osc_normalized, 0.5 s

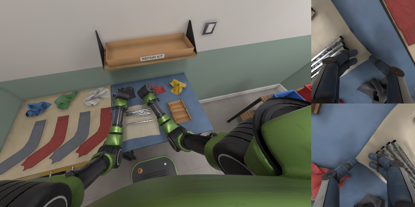R 588 -98 808, -2 1 -100, -71 70 2, 25, tips 0 -22 145, 12 21 146, -12 21 146. L 594 139 808, -1 -1 -100, 71 71 -2, 26, tips 0 22 146, 12 -21 147, -12 -21 147. Base. Camera 101 -16 1604, 51 -12 -85, -23 -97 0

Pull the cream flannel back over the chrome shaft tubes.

[0.006, 0.002, -0.053, 0.000, 0.000, 0.000, 0.59, 0.000, 0.000, 0.000, 0.000, 0.000, 0.000, 0.000, 0.000, 0.000, 0.000, 0.003, -0.046, 0.000, 0.000, 0.000, 0.59, 0.000, 0.000, 0.000, 0.000, 0.000, 0.000, 0.000, 0.000, 0.000, 0.000, 0.000, 0.000]
